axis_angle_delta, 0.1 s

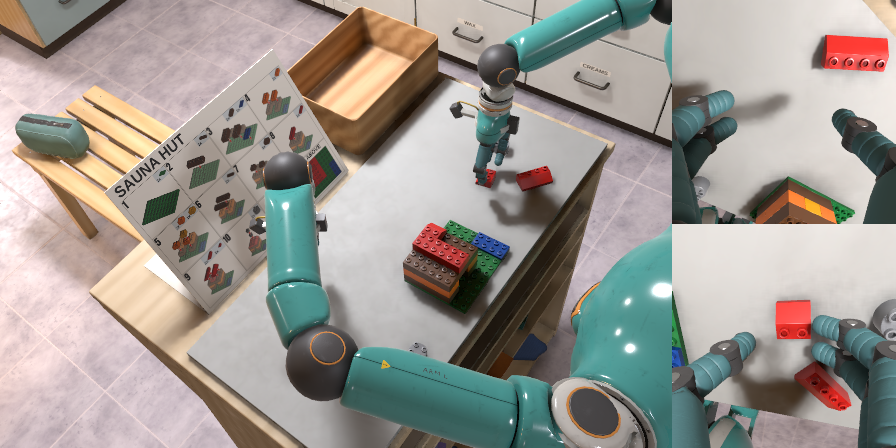R 471 -202 921, -3 11 -99, 20 -97 -11, 44, tips 0 -31 145, 12 30 147, -12 30 147. L 593 180 960, 0 1 -100, 58 -82 -1, 75, tips 0 47 146, 12 -46 146, -12 -45 146. Base. Camera 46 583 1951, 45 -40 -80, -77 -63 -13

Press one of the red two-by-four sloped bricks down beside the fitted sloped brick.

right position: 0.0 0.0 0.0; rotation: -0.52 0.17 0.84 0.3; gripper: 4.4; thumb: 0.0 0.0 0.0; index: 0.0 0.0 0.0; middle: 0.0 0.0 0.0
left position: 0.0 0.0 0.0; gripper: 7.6; thumb: 0.0 0.0 0.0; index: 0.0 0.0 0.0; middle: 0.0 0.0 0.0
base: 0.0 0.0 0.0
